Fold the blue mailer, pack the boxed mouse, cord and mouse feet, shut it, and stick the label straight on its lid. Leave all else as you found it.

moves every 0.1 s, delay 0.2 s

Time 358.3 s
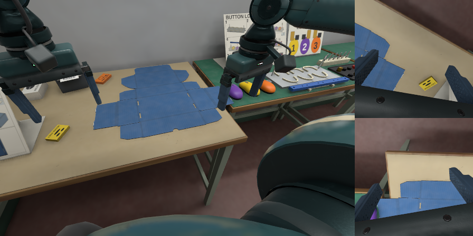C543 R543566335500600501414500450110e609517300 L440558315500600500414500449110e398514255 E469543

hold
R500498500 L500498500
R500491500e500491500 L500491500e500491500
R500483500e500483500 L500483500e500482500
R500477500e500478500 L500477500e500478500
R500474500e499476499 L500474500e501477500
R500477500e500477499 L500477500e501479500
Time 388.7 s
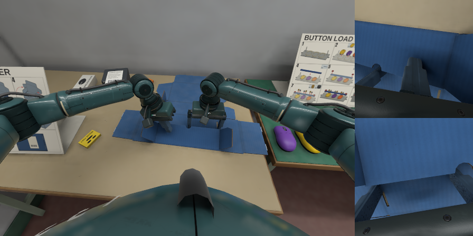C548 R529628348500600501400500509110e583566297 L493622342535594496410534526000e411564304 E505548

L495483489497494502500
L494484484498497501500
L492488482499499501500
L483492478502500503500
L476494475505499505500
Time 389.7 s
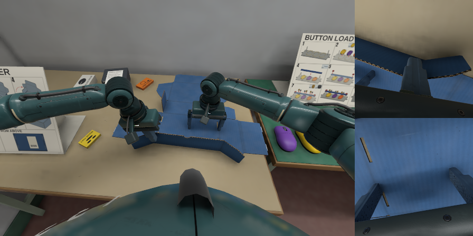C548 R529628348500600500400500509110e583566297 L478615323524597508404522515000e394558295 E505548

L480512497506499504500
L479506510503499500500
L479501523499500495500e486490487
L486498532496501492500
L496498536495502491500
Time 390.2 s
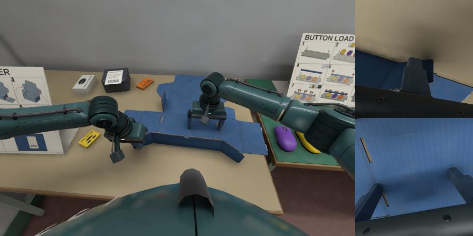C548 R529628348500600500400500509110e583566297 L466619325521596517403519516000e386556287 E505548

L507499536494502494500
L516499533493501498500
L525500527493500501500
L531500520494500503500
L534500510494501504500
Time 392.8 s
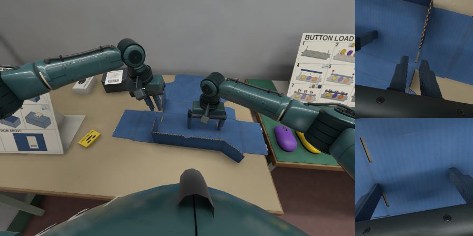C548 R529628348500600500400500509110e583566297 L482603356518598506403517515023e412549308 E505548

L504505548508499507512
L503506547507499507500
L504509543507499506500e538497509
L505516530505500504500
L505522518503500502500
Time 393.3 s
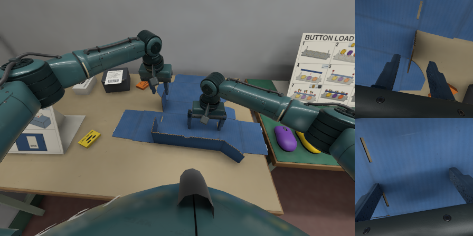C548 R529628348500600500400500509110e583566296 L484605381505598519401502514044e432548314 E505548

L504526510
L504525507
L503516504
hold
hold
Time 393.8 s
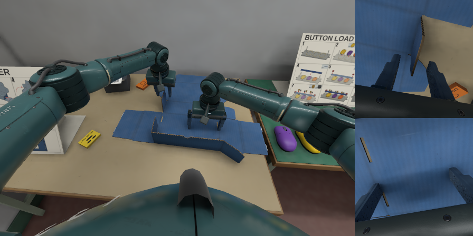C548 R529628348500600500400500509110e583566296 L486616386503598522401500515044e441553314 E505548

L500501502500500500494
hold
hold
L501502501500500500494
hold
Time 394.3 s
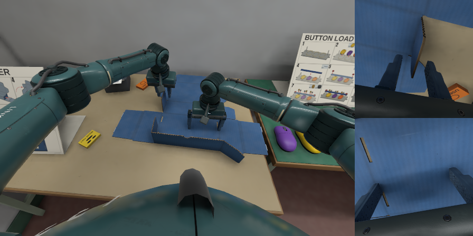C548 R529628348500600500400500509110e583566297 L486616387503597522401500515034e441553314 E505548

L500502502499500500494
hold
L500502501500500500494
hold
L500502502500500500494
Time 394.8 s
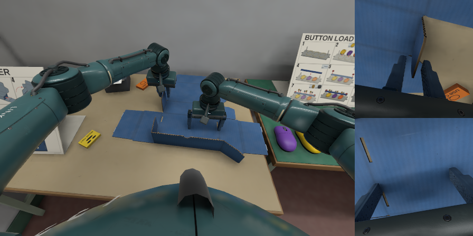C548 R529628348500600500400500509110e583566297 L486616386503597522401500515020e441553314 E505548

hold
L501502501499500500495
L500502501
L500502502500500500497
hold
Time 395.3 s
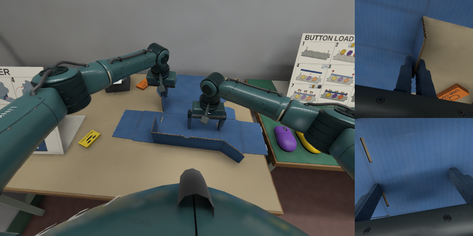C548 R529628348500600500400500509110e583566297 L486616386503598522401500514008e441553314 E505548

L499502502500500500497
hold
hold
L499502500499500501504
L499498492495500502500
L498495482490500502500
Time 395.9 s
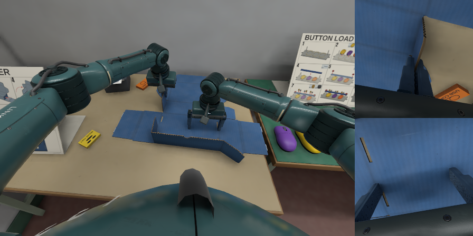C548 R529628348500600500400500509110e583566297 L486616386504597522401501514002e441553314 E505548

L497493474486501502500
L497495469484502502500
L497499466482502502500
L498503463481502502500e499499500
L499507463482502502504
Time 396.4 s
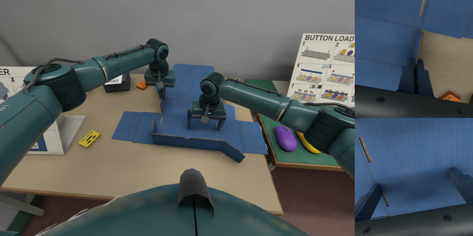C548 R529628348500600500400500508110e583566296 L483612375500600503401499512003e438551314 E505548

L498513463481503502500
L498519464481503502500
L498522468483502503500
L499519479488502502500
hold
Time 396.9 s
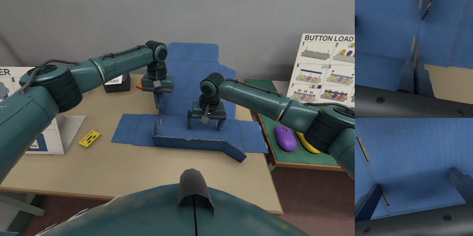C548 R528628348500600501400500508110e583566297 L482614360498598479401500513003e437554314 E505548

hold
hold
R501515501 L500512489498499501500
R501517501 L499515481498497501504
L500520483497498501500
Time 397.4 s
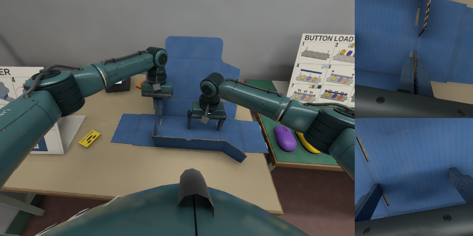C548 R528628348500600501400500508110e583566297 L481617356498597474401500511003e435555314 E505548

R501517501500502500500 L500524486
L500520492
hold
hold
L500511500
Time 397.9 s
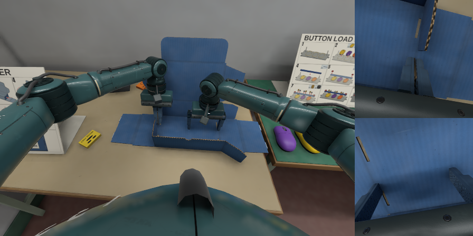C548 R528628349500600501400500508110e583566297 L481621351497596474400500509003e431558313 E505548

hold
R501517501
hold
hold
L500521497
L500530493
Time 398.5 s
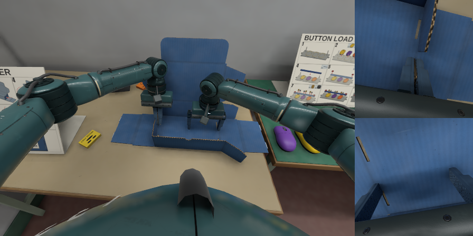C548 R528628349500600501400500508110e583566297 L481621351497596473400500509002e432558313 E505548

L500529494497500500505e503510498
L500523496496501500513
L500512497
L499506494496501501520
L499504493
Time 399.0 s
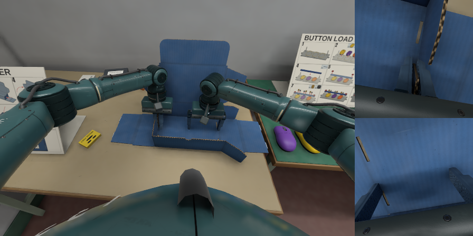C548 R528628348500600501400500508110e583566297 L481627349498597475400500508016e430560312 E505548

L499504493495500501500
L498503489493500501500
L498502486491500501500
L499504490493500500495
L500505495
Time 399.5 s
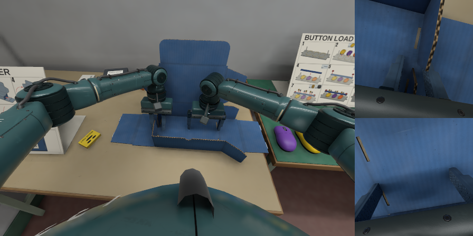C548 R528628348500600501400500508110e583566297 L481626345497595469400500509031e429560311 E505548

hold
L499505499498500501495
hold
L500505499498500500495
hold
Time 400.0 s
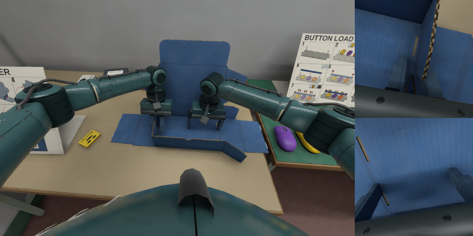C548 R528628348500600501400500508110e583566297 L481626343497594467400500508021e429561311 E505548

L500505499498500500495
hold
L499506499498500501497
hold
L500505499498500500497
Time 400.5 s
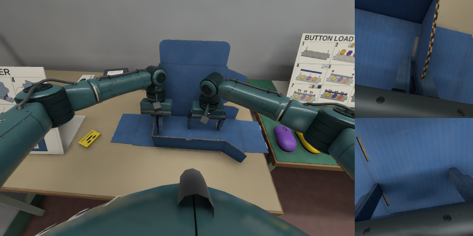C548 R528628348500600501400500508110e583566297 L481626343497594467400500508007e429561311 E505548

hold
hold
L500508500500500500500
L500511501503500500500
L501516501504500500500
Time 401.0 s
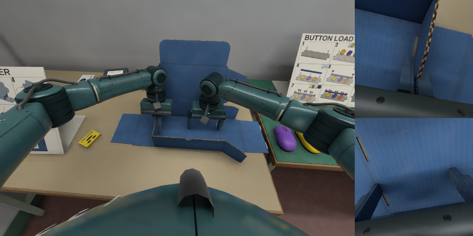C548 R528628348500600501400500508110e583566297 L481626344497595468400500509003e429561311 E505548

L501519501
L500519500
L500518499498500500500
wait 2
R502497501
R504478502501502501485
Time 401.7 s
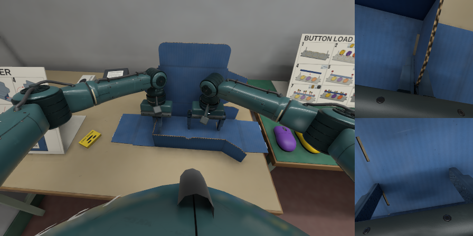C548 R528628349500600501400500508110e583566297 L481627345497596473400500508003e428561311 E505548

R509469505505501503500
R516476506508500504471
R521484508511500505500
R523489508512500506473
R524491508512500507500e534497479
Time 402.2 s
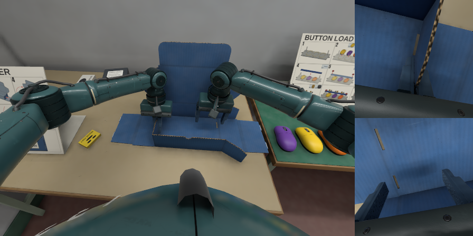C548 R536615350493599515401492508075e594562293 L481627344497596473400500508003e427561311 E505548

R524491509512500507474e532496478
R524492508512500506500e529497477
R523492508513500506475
R524491509513500507500
R524491509512500507477
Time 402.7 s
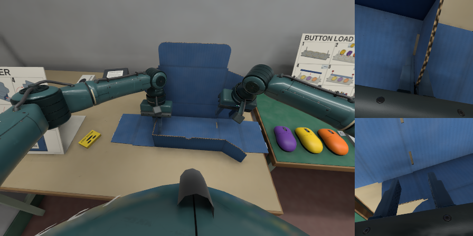C548 R550609354482590540402478505031e611561280 L481628344497596473400500508003e427561311 E505548

R523492509512500506500
R522493509512500505481
R518498512511500505500
R513504516508500504500
R505512520505500503500
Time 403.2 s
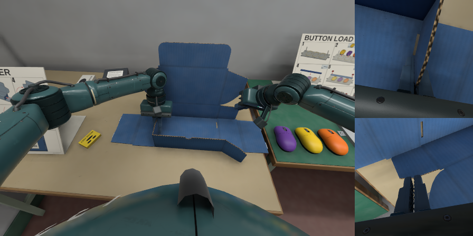C548 R561605358474577558405469499000e621561267 L481628344497596473400500508003e427561311 E505548

R497519524
R492525527
R492525525500500500500
R496517508499500500500
R499508489497499500500
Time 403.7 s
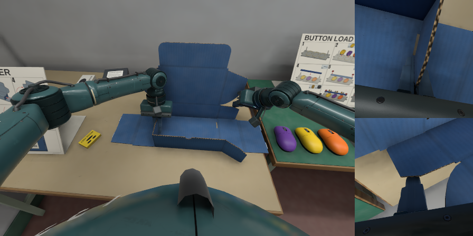C548 R560615369472574561406466497000e615566273 L481628344497596473400500508003e427561311 E505548

R499503475492499500500
R497503469488498500500e510490493
R491504469486497501500
R484504470484497501500
R476503476484497500500
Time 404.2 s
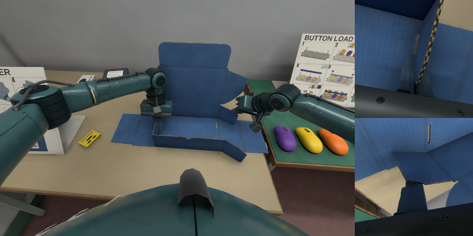C548 R558615356469582548406465499000e619564270 L481627344497596473400500508003e427561311 E505548

R469502483485497500500
R466502492491498501500
R464502501
R466502512500500500500
R470502520502501500500
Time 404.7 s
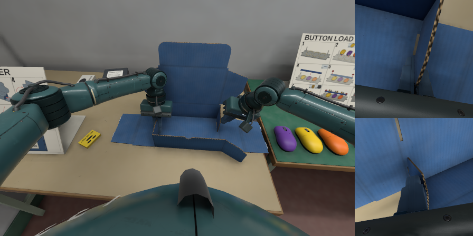C548 R539616349467589530407465503000e611565278 L481627344497596473400500508003e427561311 E505548

R477502525e478500519
R485503525502500500500
R492502517
hold
hold
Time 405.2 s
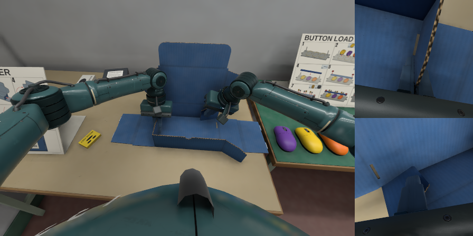C548 R530616358467589533406465502000e601566287 L481628344497596473400500508003e427561311 E505548

hold
hold
R500503503
R504500496499500500500
R510494484498500500500
R519486479497500500500
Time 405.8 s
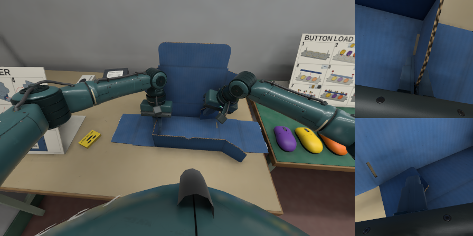C548 R531616357467589533406465502000e602566286 L481628344497596473400500508003e427561311 E505548

R525477482
R524475488498499500500
R517481492497499500500
R511490487497500498500
R506497475497500496500
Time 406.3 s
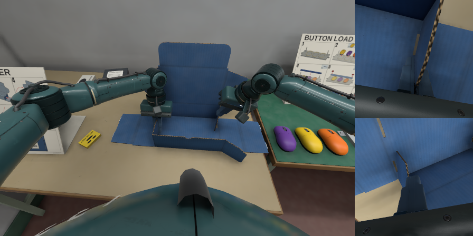C548 R541604348467590530406465503000e613561279 L481628344497596473400500508003e427561311 E505548

R505502466497501494500
R504503464497501493500e511493490
R504502464497500494500
R504502464497500494500
R504503463496500494500
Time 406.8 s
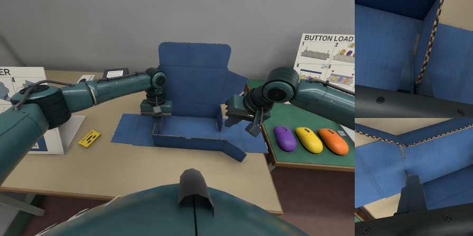C548 R544603329477594527403475505000e619557273 L481627344497596473400500508003e427561311 E505548

R504503463496501494500
R503505469497501494500
R502510478498500496500
R501520487498500498500
R500531495
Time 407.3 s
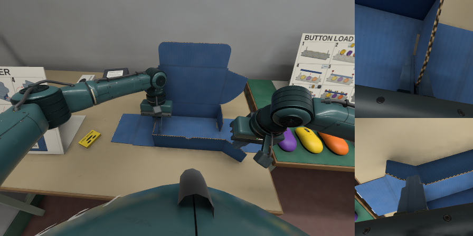C548 R546605311487596523401485507000e622557269 L481627344497596473400500508003e427561311 E505548

R501533500
R503527502
R510516508500499502500
R521507517500499505500
R523502526499499508500e513487484
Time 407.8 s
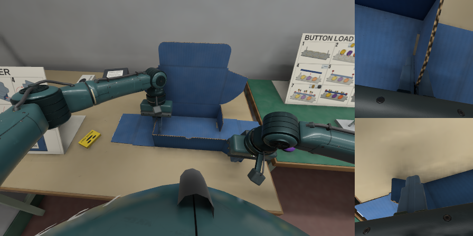C548 R548618310487597522401485507000e623562265 L481627344497596473400500508003e427561311 E505548

R517501533497499510500
R506500537496499509500
R495500538494499505500
R484500535493499501500
R475500530493499498500
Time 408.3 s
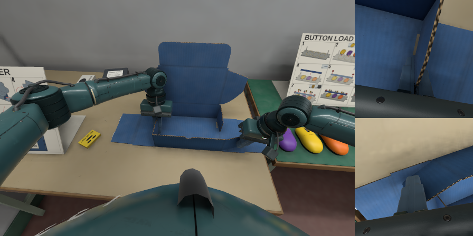C548 R554618326472595516404471506000e623560266 L481627344497596473400500508003e427561311 E505548

R469500521493499497500
R464501512493500497500
R464502501495500498500e474500525
R465503491e482502515
R472503485499500500500e489505507
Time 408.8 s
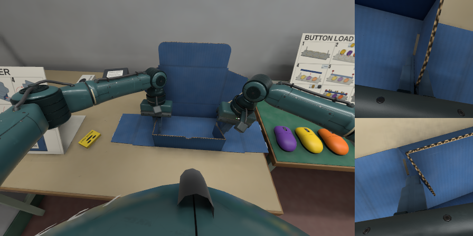C548 R537618334476597503403476508000e607562284 L481627344497596473400500508003e427561311 E505548

R481503483e495504502
R489502488
R495502495
hold
hold
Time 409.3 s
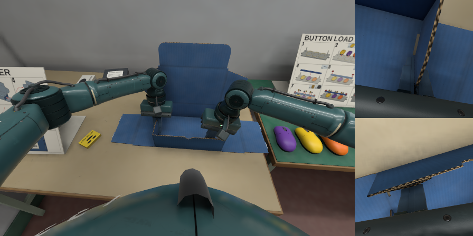C548 R527618328476597503403476509000e604564286 L481628344497596473400500509003e427561311 E505548

R509495511
R519487521
R525480522
R525478514500500500500
R523477509501500500500
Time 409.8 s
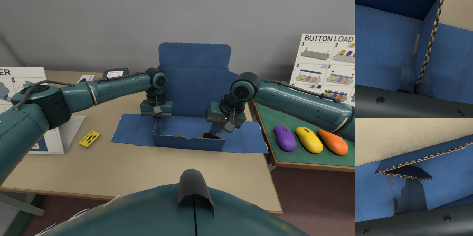C548 R534613333476597502403476508000e606561285 L481628344497596473400500509003e427561311 E505548

R522480505502500499500
R532491504501500495500
R544503506500500491500
R548512506498501491500
R549518505497501492500
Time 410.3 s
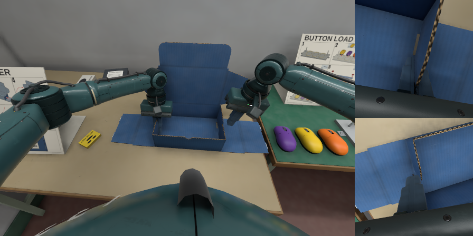C548 R551605336482598505402482508000e614555280 L481628344497596473400500509003e427561311 E505548

R548520505498500492500e511497488
R549520505498500493500e510496489
R547521505498500494500
R543524504498500494500
R534530503499500496500
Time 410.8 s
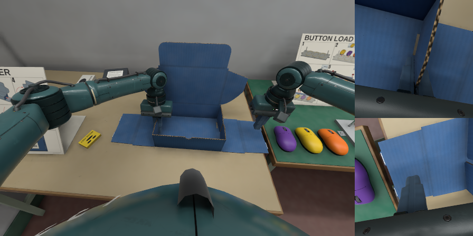C548 R578615337496600501400496509000e620554273 L481628344497596473400500509003e427561311 E505548

R525535502
R514530502
R504522502
R500512502
hold
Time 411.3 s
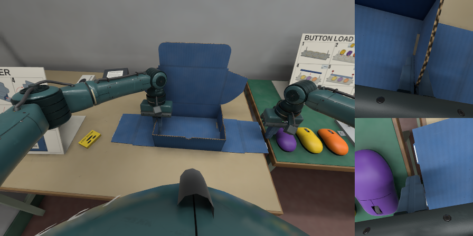C548 R590629337499600500400499509000e620559271 L481628344497596473400500509003e427561311 E505548

R500506501
hold
R499505501
R495505502
R490503502
R489500501
R494495502
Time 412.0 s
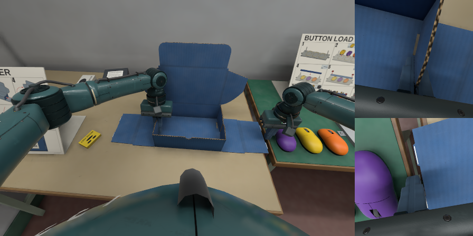C548 R590629337500600500400500509000e620559271 L481628344497596473400500509003e427561311 E505548

R493486502500500506500
R490479502500500512500
R487477503501499516500
R484478503501499518500
R480482503501500519500e505496494
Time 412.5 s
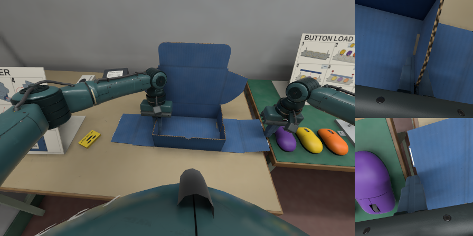C548 R587621337487599501401487509000e622557268 L481628344497596473400500509003e427561311 E505548

R477486504501500519500
R476494505501499517500
R478503506501500514500
R480513512500500511500
R483522518500500508500
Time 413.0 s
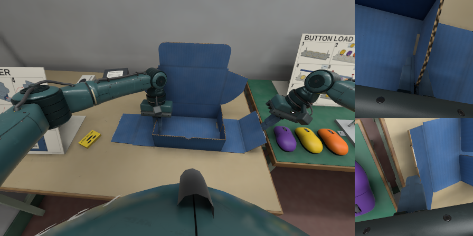C548 R578614339459591504409459508000e623558266 L481628344497596473400500509003e427561311 E505548

R486526515500500506500
R485529508501500504510
R483522504502500502507
R480511503504499500520
R476499503506499499500
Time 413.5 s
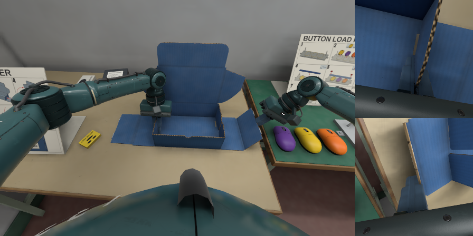C548 R574619345449586508415448507003e620562269 L480628345498596474400500507003e427562311 E505548

R476488503509499500530
R484476505511500500500
R481477505511500499529
R476483506510500499500e503493499
R472489506510500500520
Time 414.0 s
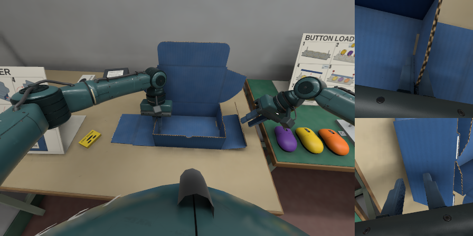C548 R564612345450584519414449498039e622560266 L481627345498596473400500508003e427561311 E505548

R469496506510500500500
R467501505509500499500
R469503501505501496500
R470505497501502494500
R475506497500503492500
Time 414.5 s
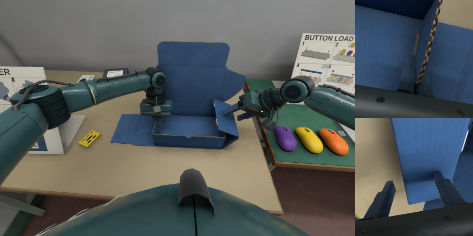C548 R548607347452580536413453490064e620561270 L481627345498596474400500508003e427561311 E505548

R482506498500504490500
R491507500500505487500
R498508503500506484494
R501511505501506483500e483495520
R503514505501507483492e481498519
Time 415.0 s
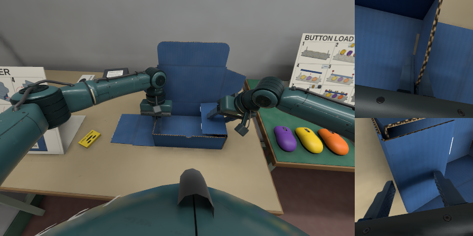C548 R538609345472587539405470497064e612562279 L481627345498596474400500508003e427561311 E505548

R504517505500507484500e480503517
R503518504500506486500e479505515
R502520503500504491500e487506508
R501521502
R501515501
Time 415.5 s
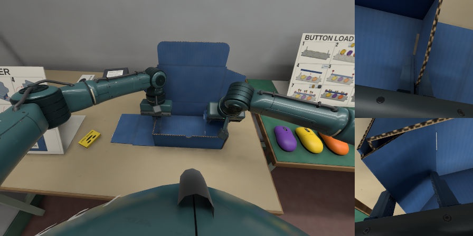C548 R539616347502591542400499508053e603563287 L481627345498596474400500508003e427561311 E505548

R500506502500500500500
hold
R500502502
hold
hold
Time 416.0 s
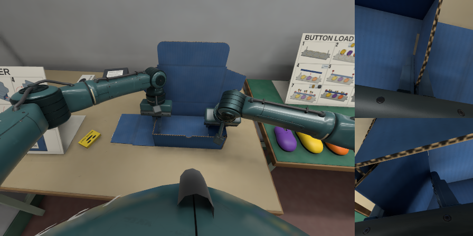C548 R539621346504591542400500509053e602564287 L481627345498596474400500508003e427561311 E505548

R500503502
R501504504
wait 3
R501503504500499500491
R502504506500498500481
R503504507499498500500
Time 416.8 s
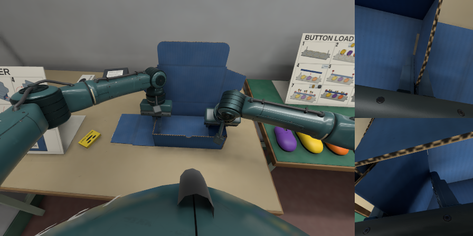C548 R539621348503591542400500508049e602564287 L481627345498596474400500508003e427561311 E505548

R503504507499498500483
R503502506
R502501504500499500490
R503501503
R502500503501500500490
